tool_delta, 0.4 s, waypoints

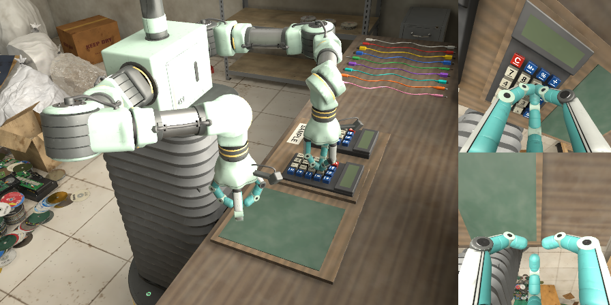R -25 624 679, 0 100 0, -86 0 -52, 26, tips 0 -21 132, 19 11 132, -18 10 133. L 195 682 899, 0 100 0, 55 0 -84, 0, tips 0 7 146, 6 -2 146, -4 -2 146. Base. Camera 744, -4 57 82, 100 8 0

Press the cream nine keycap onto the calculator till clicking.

R499500500500500500501t500500500i500500500m500500500 L501501506500500500530t500477484i470516474m529517474 B500500500
